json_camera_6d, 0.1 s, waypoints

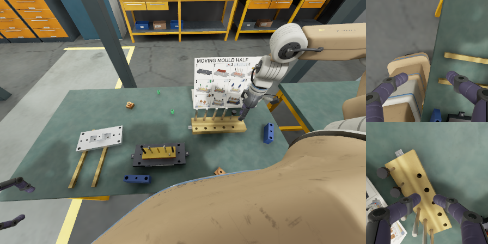R 270 -33 576, 0 56 83, -43 75 -50, 18, tips 0 -18 146, 0 17 147. L -493 252 384, 0 56 83, -25 -80 54, 58, tips 0 38 145, 0 -37 146. Base. Head -24 56. Camera 631, 0 -56 -83
{"right": {"position": [0.270, -0.033, 0.576], "rotation": [0.903, 0.355, -0.242, -0.430, 0.748, -0.505], "gripper": 0.018, "thumb": [0.000, -0.018, 0.146], "index": [0.000, 0.017, 0.147]}, "left": {"position": [-0.493, 0.252, 0.384], "rotation": [-0.969, 0.207, -0.136, -0.247, -0.802, 0.544], "gripper": 0.058, "thumb": [0.000, 0.038, 0.145], "index": [0.000, -0.037, 0.146]}, "base": [0.000, 0.000, 0.000], "head": [-0.426, 0.976]}

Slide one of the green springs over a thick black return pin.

{"right": {"position": [0.271, -0.033, 0.576], "rotation": [0.903, 0.356, -0.241, -0.430, 0.749, -0.505], "gripper": 0.018, "thumb": [0.000, -0.018, 0.146], "index": [0.000, 0.018, 0.147]}, "left": {"position": [-0.492, 0.251, 0.384], "rotation": [-0.969, 0.204, -0.138, -0.246, -0.803, 0.543], "gripper": 0.057, "thumb": [0.000, 0.037, 0.146], "index": [0.000, -0.037, 0.147]}, "base": [0.003, 0.004, 0.109], "head": [-0.426, 0.976]}
